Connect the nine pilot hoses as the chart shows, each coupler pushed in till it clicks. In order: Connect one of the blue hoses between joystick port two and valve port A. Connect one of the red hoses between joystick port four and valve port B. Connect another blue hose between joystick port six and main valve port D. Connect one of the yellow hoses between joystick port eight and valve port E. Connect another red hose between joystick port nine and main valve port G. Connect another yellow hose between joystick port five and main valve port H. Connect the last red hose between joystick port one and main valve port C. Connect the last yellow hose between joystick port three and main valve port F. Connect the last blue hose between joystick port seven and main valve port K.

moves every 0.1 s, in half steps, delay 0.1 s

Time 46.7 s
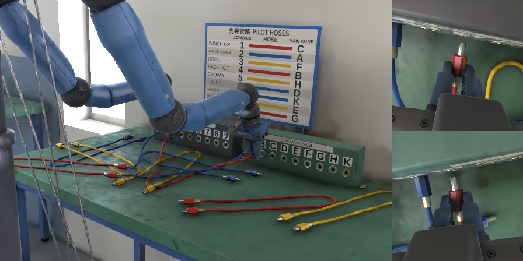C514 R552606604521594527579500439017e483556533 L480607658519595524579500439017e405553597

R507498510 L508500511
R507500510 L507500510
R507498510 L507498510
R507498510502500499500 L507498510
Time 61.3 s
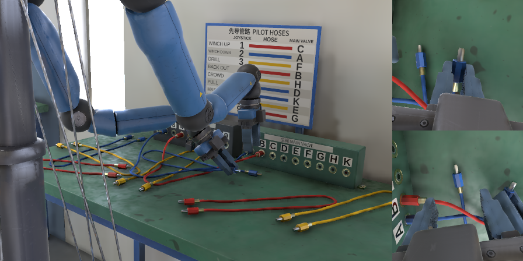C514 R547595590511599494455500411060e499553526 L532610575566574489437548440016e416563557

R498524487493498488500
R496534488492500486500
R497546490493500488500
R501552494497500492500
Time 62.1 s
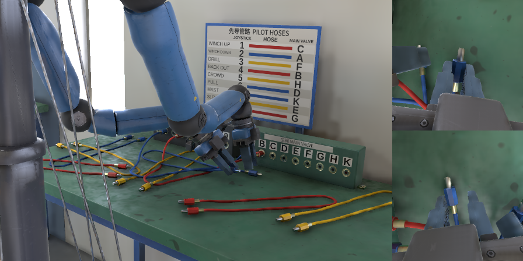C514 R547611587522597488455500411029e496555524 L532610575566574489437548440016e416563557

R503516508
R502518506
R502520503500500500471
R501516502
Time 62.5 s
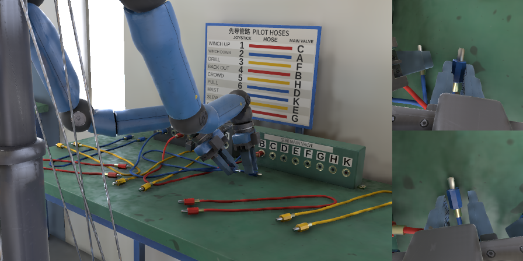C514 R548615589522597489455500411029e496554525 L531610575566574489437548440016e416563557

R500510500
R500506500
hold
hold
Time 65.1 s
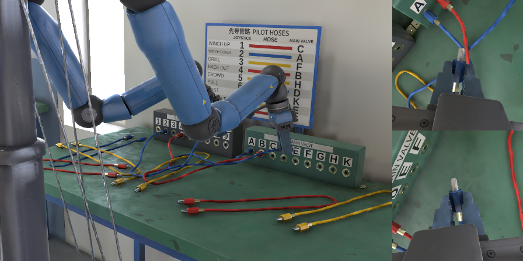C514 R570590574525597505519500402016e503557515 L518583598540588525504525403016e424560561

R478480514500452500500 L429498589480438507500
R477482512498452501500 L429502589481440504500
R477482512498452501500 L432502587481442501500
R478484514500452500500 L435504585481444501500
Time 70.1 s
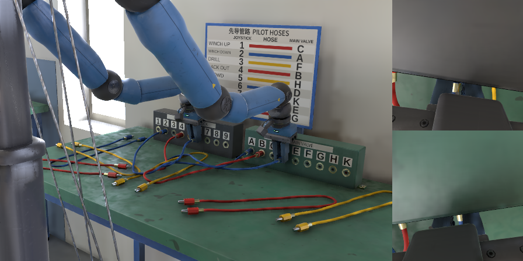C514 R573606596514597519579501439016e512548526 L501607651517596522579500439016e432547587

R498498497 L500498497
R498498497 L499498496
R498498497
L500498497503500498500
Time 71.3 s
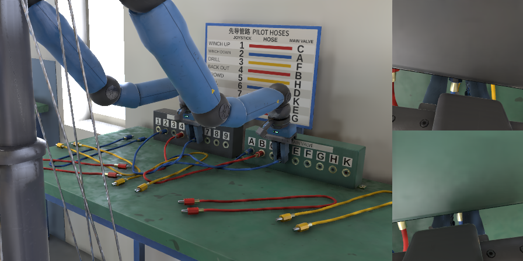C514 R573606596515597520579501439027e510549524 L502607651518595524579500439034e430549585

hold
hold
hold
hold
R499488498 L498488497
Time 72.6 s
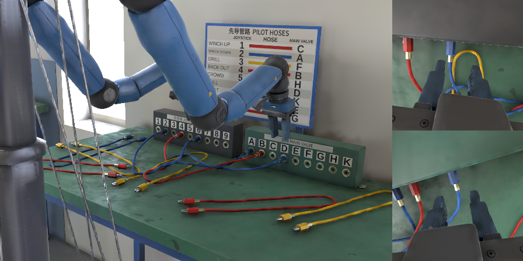C514 R569583589518597517566501425034e508551522 L501584642522595520566500425034e429551582

R498496467497564502500 L524492445498564504500
R498498467498566501500 L526500441500568503500
R498498467498568501500 L528500440500570503500
R497500465500568503500 L525500439500570503500
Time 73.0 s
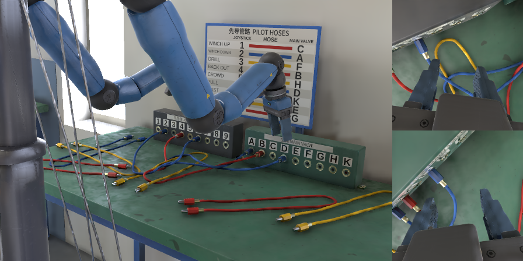C514 R569583582523597505521500402060e506553521 L506583629526596507521501402060e430551580

R497500465500566503500 L525500439500570503500
R495500466498566501500 L525500439500570503500
R495500466500568500500 L523500441500570503500
R496500468503568500500 L522500442500570503500
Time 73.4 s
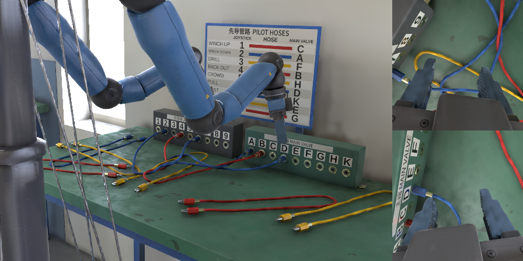C514 R568583574521597494470500405060e506553521 L512583616524597492468501405060e434550579

R496500468504566499500 L523498441502570503500
R496498471511564495500 L522498442502568503500
R496500471516564491500 L522500442501568502500
R496500471517564493500 L522500442501570502500
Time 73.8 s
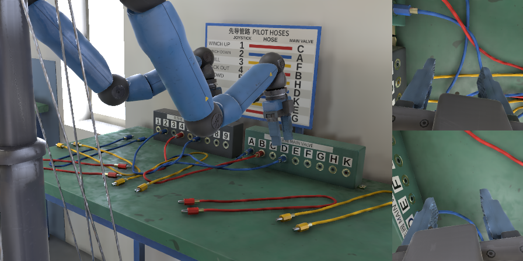C514 R567583567520597491428509431060e505555518 L517583603515597483424500435060e440546576

R496500471517564493500 L520500443503570500500
R496502471518564494500 L520500443503570500500
R497502472520564497500 L520500443504570502500
R497504472522564499500 L521498445503568500500
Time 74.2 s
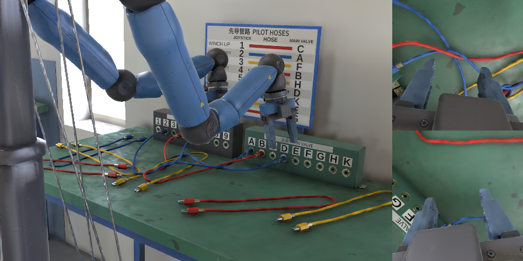C514 R566583561521598495405519476060e503558512 L522583590503598480401500484060e447542572

R496506471520564500500 L523500446503568500500
R494506472520566503500 L521502447503570500500
R494506472521566505500 L521504447502570499500
R494506475518560504500 L519508451503562498500
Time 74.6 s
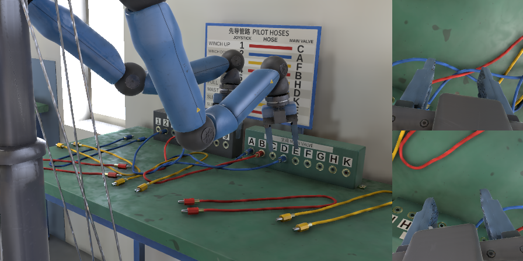C514 R565585555518598501405517528060e500561506 L526584578493598483407500537060e454536567

R495504479515552507500 L518510457503554498500
R498502484511538505500 L513506471502540499500
R498502491507524502500 L507504482500526500500
R498502497504512502500 L504502492500512500500
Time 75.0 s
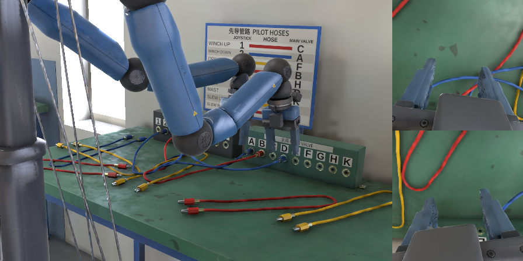C514 R565586551515599505418510556060e499562503 L529586571489599487423500564060e458533563

hold
R500498500
hold
hold
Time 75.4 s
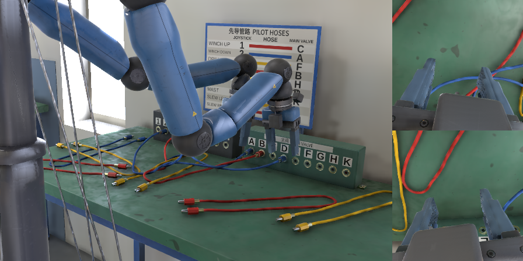C514 R565586551515599505419509557060e499562503 L530586571489599487424500565060e458533563

hold
B499501500
B497506500
B493513500
B490520499
B486527499
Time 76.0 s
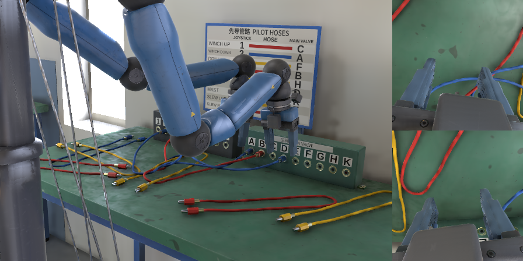C514 R562586551515599505419509557060e494562504 L526586571488598487424499565060e453533563

B483533500
B481538500
B479541499
L498500501 B477544499
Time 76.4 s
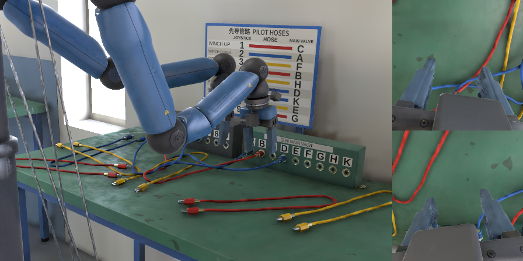C514 R544586555515599505419509558060e476562507 L509586575489599487424500565060e435533567

B475547500
B474550500
B474551499
B474551499
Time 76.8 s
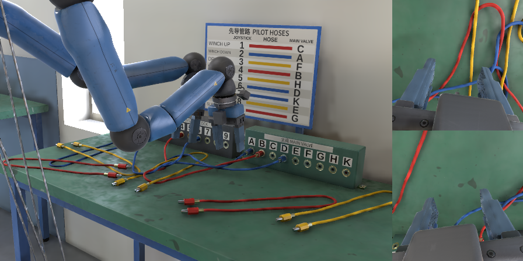C514 R520586558515599505419509558060e451562512 L485586579489599487424500565060e410533571

B475550499
B476548500
B477545500
B478541499
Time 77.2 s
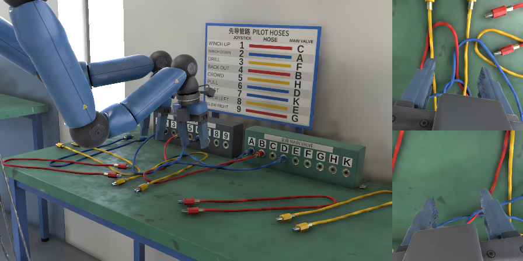C514 R496585563515599505419509558060e427562516 L461586583489599487424500565060e387533576

B480537499
B483532500
B486527500
B490521500
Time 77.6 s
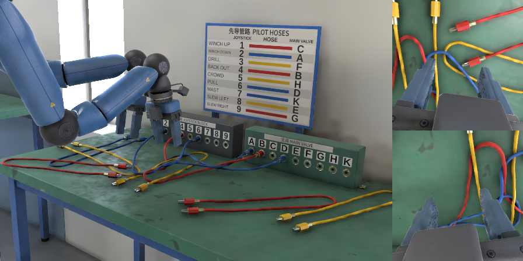C514 R478585566515599505419510558060e411562519 L443585586489599487425500566060e370533579

B493514500
L504502499 B497507500
hold
hold
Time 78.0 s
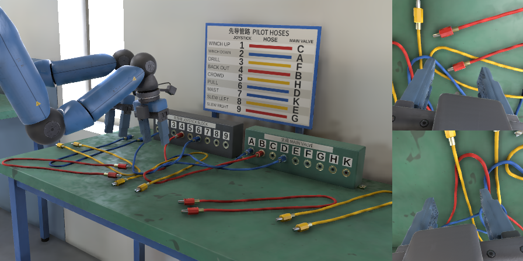C514 R472585567515599505419510558060e407562520 L437586588489599487425500566060e366533580

hold
hold
hold
hold
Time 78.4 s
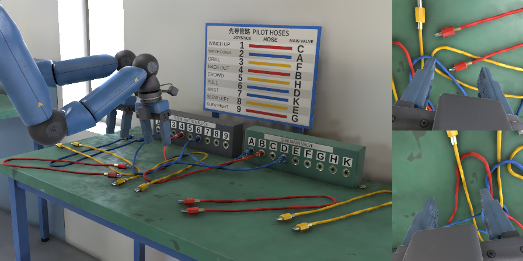C514 R473586567515599505419509558060e407562520 L438586587489599487425500566060e366533579

hold
hold
hold
R498506494498500501474
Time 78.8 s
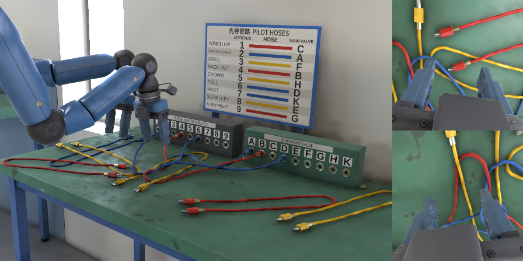C514 R473586567515599505419509558060e407562520 L438586587489599487425500566060e366533580

R494516489498500504500
R487530480496500508500
R483542470491498512500
R480552463488498514500
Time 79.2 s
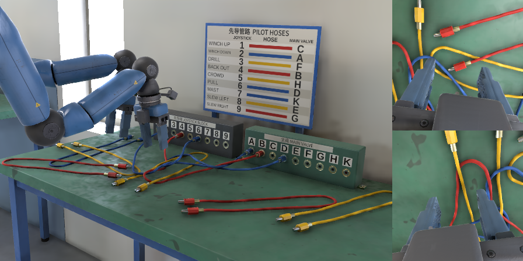C514 R471591564511599502419507558037e405563518 L438586587489599487425500566060e366533580

R477560460486498515500
R477562460488498517500
R480558463488498517500
R483552470488498517500
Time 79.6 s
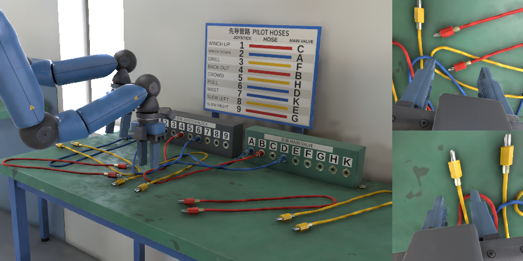C514 R466604555498600493417503556034e403564515 L438586587489599487425500566060e366533580

R487546480488500514500
R493540490493500508500
R496532498
R497524500
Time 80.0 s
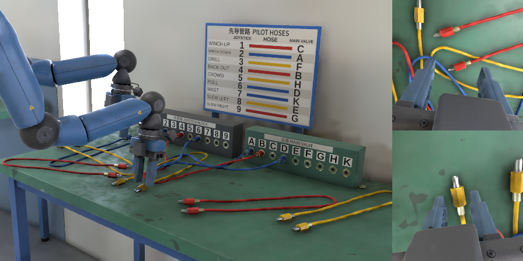C514 R464614551490598486417499555034e404564515 L438586587489599487425500566060e366533580

R500514500500500500500
R500506500
hold
hold
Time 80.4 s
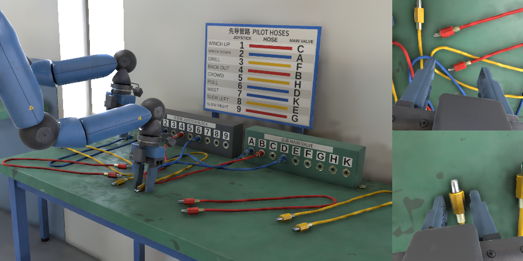C514 R464617551490598486417499555034e404564515 L438586587489599487425500566060e366533580

R500500500500500500466
hold
hold
hold
hold
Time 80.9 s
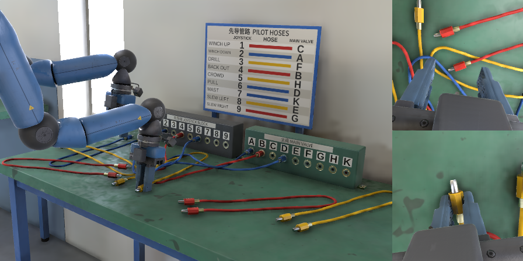C514 R464617551490598486417499555017e404564515 L438586587489599487425500566060e366533580

hold
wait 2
R498490501
R500474500502500499500
R503450500506500491500
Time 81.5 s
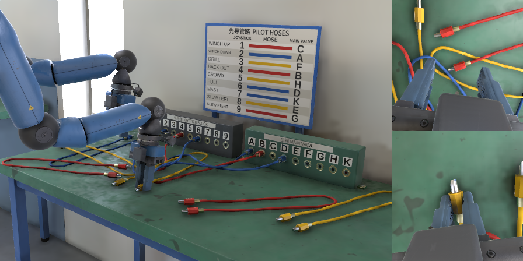C514 R464614552490599486417500555017e403564515 L438586587489599487425500566060e366533580

R504432502510498483500
R505428504514498479500
R504436502513498480500
R504456502509500486500
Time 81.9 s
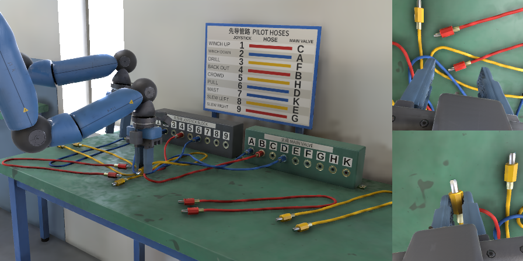C514 R465599552505600496416507554017e399566512 L438586587489599487425500566060e366533580

R501480502504500492500
R503494500 L500500500
hold
R500498500
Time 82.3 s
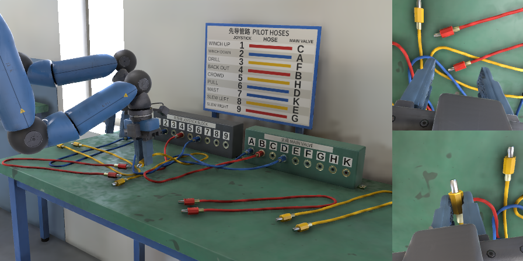C514 R465597552508600497417508554017e398566512 L438586587489599487425500566060e366533579

hold
hold
hold
hold
L497498500
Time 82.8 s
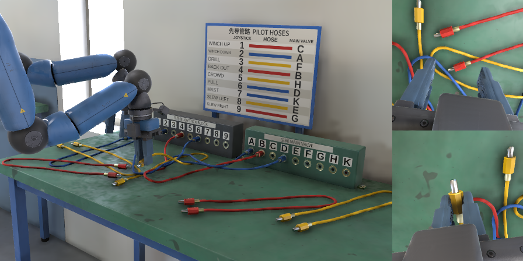C514 R465597552508600497417508554017e398566512 L438586587489599487425500566060e366533579

hold
hold
hold
B500497500
B499487501
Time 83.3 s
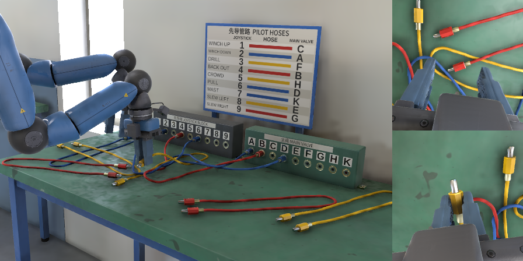C514 R465597552508600497417509554017e399566511 L437586587489599487425500566060e366534579

B499475501
B499465501
B499461501
B498463501
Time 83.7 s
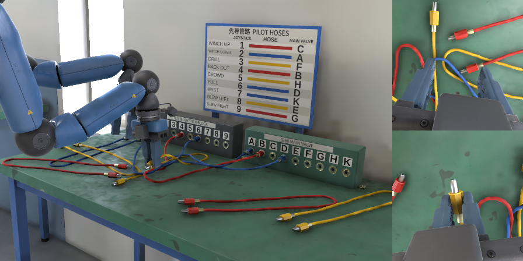C514 R476597544508600497416509554017e409566503 L448586579489599487424500565060e376534571

L500500500 B498470501
B499483501
hold
hold
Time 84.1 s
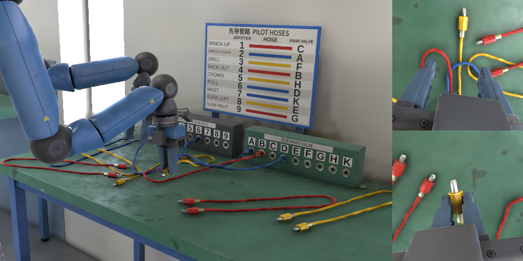C514 R484597537508600498416508554017e416566497 L455586572488599488424499565060e383534565

hold
hold
hold
hold
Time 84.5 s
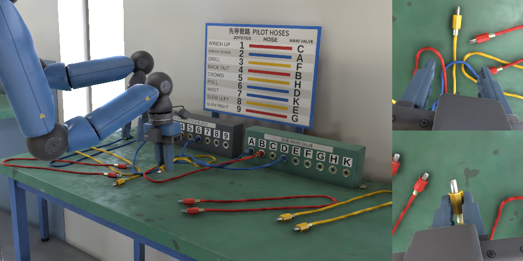C514 R482597539509600497416509554017e415566498 L453586574489599487424500565060e382534565

hold
hold
hold
hold
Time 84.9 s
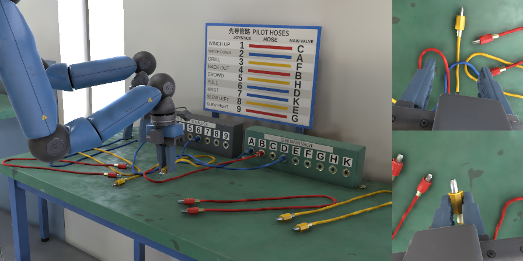C514 R482597539508600497416508554017e416566497 L454586573489599487424500565060e383534565

hold
hold
L498506494500500500474
L493516490500498500500
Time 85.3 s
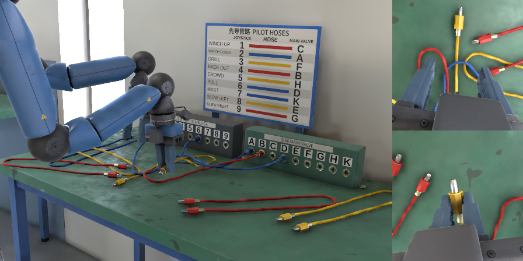C514 R482597539508600497416508554017e416566498 L454586573489599487424500565060e382534565

L487530485500496500500
L480542480500496500500
L475554473500494500500
L475560469500494500500
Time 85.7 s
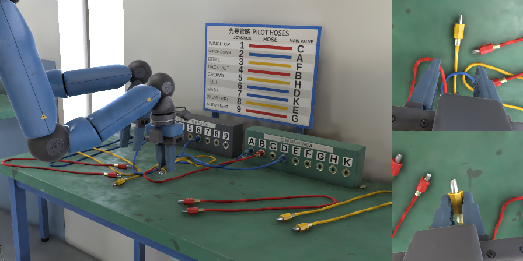C514 R482597539508600497416509554017e416566498 L450595569489599487422500562034e378540563

L475562469500494500500
L477558472500494500500
L483554480
L488548487500496500500
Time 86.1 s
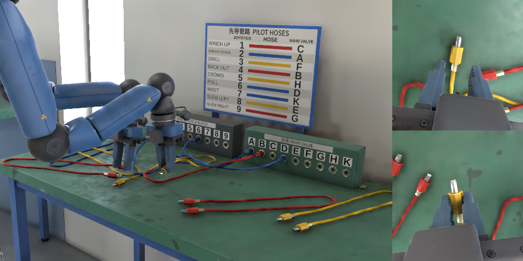C514 R482597539508600497416508554017e416566498 L445608563489599486420500559034e372545560

L494540492
L498532497
L500522500
L500516500
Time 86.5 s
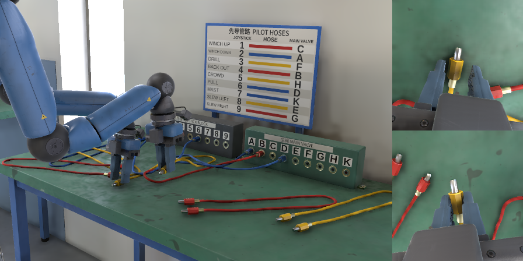C514 R482597539508600497416508554017e416566498 L444616562489598486419499558034e372545559

hold
hold
L500500500499500498466
hold
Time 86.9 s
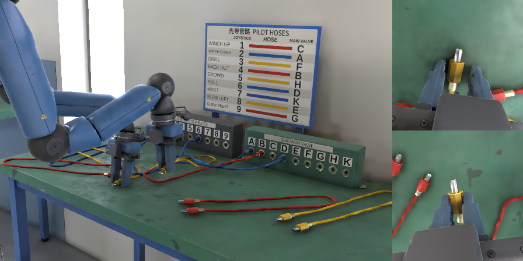C514 R482597539508600497416508554017e416566498 L444617562490598486419500558034e372545559

hold
hold
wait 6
L502500499
hold
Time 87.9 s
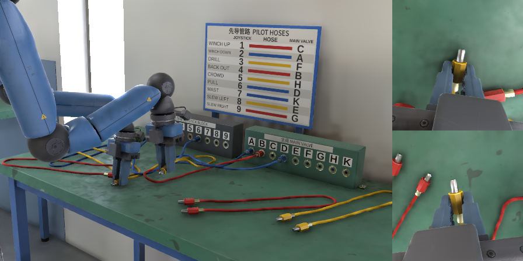C514 R482597539508600497416508554017e416566498 L444617562490598486419500558017e372545559

hold
hold
R500498503500494500500 L499490498
R499496506500486500500 L499476498
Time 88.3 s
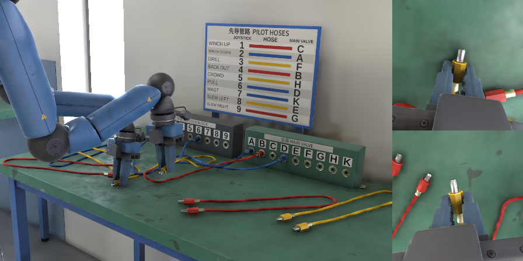C514 R482597539508600497415508552017e416566498 L445616562490598486419500558017e372545559

R500492510499472498500 L500458500500496500500
R499490513499458498500 L498444504500490500500
R499488518498448497500 L495440511500478500500
R498486521498442497500 L495446516498462501500
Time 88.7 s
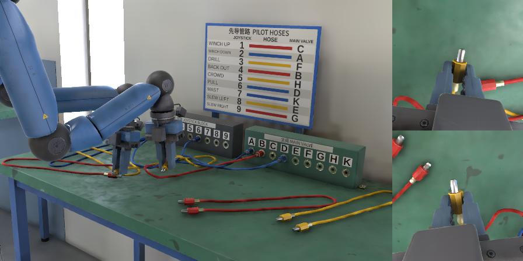C514 R482595542510599499404510525017e416566499 L444605563492599485414501551017e370547560

R498484521495440496500 L495460524497448502500
R500486520494440495500 L494470529497436502500
R501486522491440494500 L493476530498432501500
R499484523491438494500 L491476532497432500500
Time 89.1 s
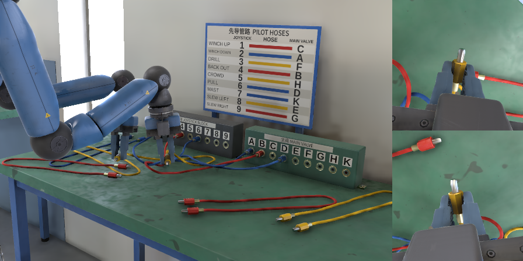C514 R482592546514599499403514478017e417565501 L443598569499598481400500507017e366550563

R498484521489438495500 L493476530497430500500
R499486518489440495500 L493478530497430500500
R499486518488440494500 L494478532497430500500
R500484520488440494500 L492478533497430500500
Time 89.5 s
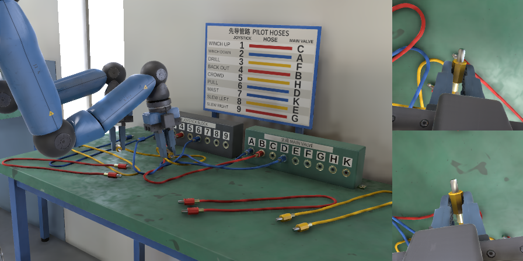C514 R482589551519598498424513436017e417565503 L441593576510598481411500455017e361553565

R501484522488440497500 L492476533499430498500
R498486521488440497500 L492476533499430498500
R498486521488440497500 L492476533499430498500
R498486521488440497500 L490478534499430498500
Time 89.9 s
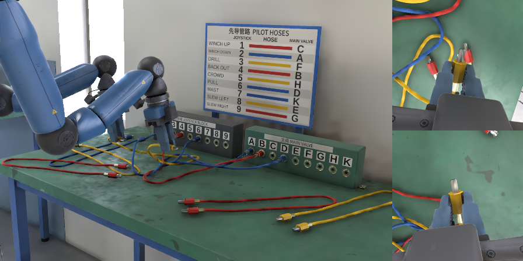C514 R482586556523597498462507408017e418564506 L440588583520597488447501415017e356556566

R500486520489444498500 L492478533499434498500
R500488517492450499500 L493480530499440498500
R498490514494462499500 L492484523499454498500
R497492510497474500500 L493490515499468498500
